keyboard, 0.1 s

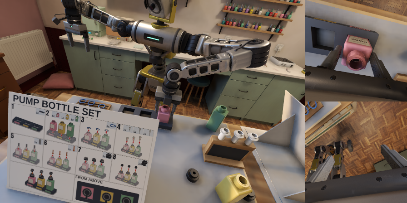R -381 283 798, 0 100 0, -89 0 46, 110. L 107 440 490, -1 100 0, 99 1 -16, 66. Base. Camera 533, 7 62 78, 99 -11 0

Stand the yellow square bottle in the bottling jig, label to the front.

L> r6
